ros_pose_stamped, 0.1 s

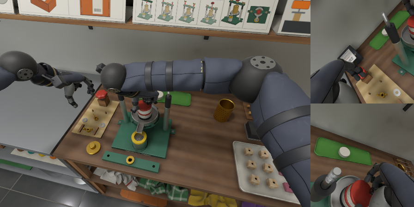R 511 97 147, -1 1 -100, 81 -58 -2, 31, tips 16 15 108, 15 80 109, 6 43 69, -10 40 61, -21 40 56. L 501 330 173, 0 0 -100, -94 34 0, 62, tips 15 -8 124, 24 -85 125, 6 -85 125, -10 -40 66, -21 -39 59. Base. Camera 130 9 572, 68 8 -73, 11 -99 0
right_pose: {position: {x: 0.5106, y: 0.0969, z: 0.1470}, orientation: {x: -0.889, y: -0.457, z: 0.004, w: 0.008}}
right_gripper: {position: 0.0310}
right_thumb: {thumb_x: 0.0157, thumb_y: 0.0155, thumb_z: 0.1077}
right_index: {index_x: 0.0155, index_y: 0.0795, index_z: 0.1095}
right_middle: {middle_x: 0.0060, middle_y: 0.0435, middle_z: 0.0690}
right_ring: {ring_x: -0.0095, ring_y: 0.0404, ring_z: 0.0614}
right_little: {little_x: -0.0212, little_y: 0.0401, little_z: 0.0555}
left_pose: {position: {x: 0.5006, y: 0.3301, z: 0.1726}, orientation: {x: -0.573, y: 0.819, z: 0.001, w: 0.002}}
left_gripper: {position: 0.0622}
left_thumb: {thumb_x: 0.0154, thumb_y: -0.0080, thumb_z: 0.1244}
left_index: {index_x: 0.0238, index_y: -0.0851, index_z: 0.1255}
left_middle: {middle_x: 0.0063, middle_y: -0.0852, middle_z: 0.1251}
left_ring: {ring_x: -0.0102, ring_y: -0.0399, ring_z: 0.0660}
left_little: {little_x: -0.0211, little_y: -0.0389, little_z: 0.0595}
base: {forward: 0.0000, left: 0.0000, turn_left: 0.000}

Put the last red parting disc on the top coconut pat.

right_pose: {position: {x: 0.5108, y: 0.0971, z: 0.1478}, orientation: {x: -0.889, y: -0.458, z: 0.004, w: 0.008}}
right_gripper: {position: 0.0292}
right_thumb: {thumb_x: 0.0157, thumb_y: 0.0165, thumb_z: 0.1077}
right_index: {index_x: 0.0155, index_y: 0.0785, index_z: 0.1095}
right_middle: {middle_x: 0.0060, middle_y: 0.0435, middle_z: 0.0693}
right_ring: {ring_x: -0.0096, ring_y: 0.0404, ring_z: 0.0613}
right_little: {little_x: -0.0209, little_y: 0.0401, little_z: 0.0555}
left_pose: {position: {x: 0.5005, y: 0.3302, z: 0.1727}, orientation: {x: -0.573, y: 0.819, z: 0.002, w: 0.002}}
left_gripper: {position: 0.0618}
left_thumb: {thumb_x: 0.0154, thumb_y: -0.0077, thumb_z: 0.1244}
left_index: {index_x: 0.0238, index_y: -0.0853, index_z: 0.1255}
left_middle: {middle_x: 0.0063, middle_y: -0.0846, middle_z: 0.1251}
left_ring: {ring_x: -0.0103, ring_y: -0.0399, ring_z: 0.0659}
left_little: {little_x: -0.0208, little_y: -0.0388, little_z: 0.0595}
